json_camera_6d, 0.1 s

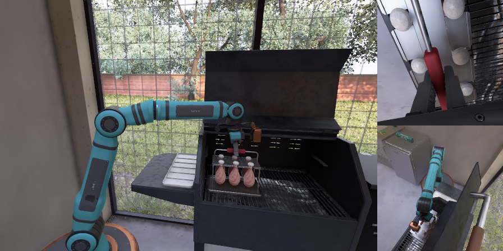R 244 141 874, 13 96 24, 16 -26 95, 14. Base. Camera 1380, 1 -96 -26
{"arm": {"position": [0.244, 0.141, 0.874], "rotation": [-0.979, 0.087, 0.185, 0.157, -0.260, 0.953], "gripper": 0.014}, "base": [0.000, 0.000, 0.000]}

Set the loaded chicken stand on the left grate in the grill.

{"arm": {"position": [0.243, 0.150, 0.877], "rotation": [-0.979, 0.087, 0.185, 0.158, -0.254, 0.954], "gripper": 0.000}, "base": [0.000, 0.000, 0.000]}
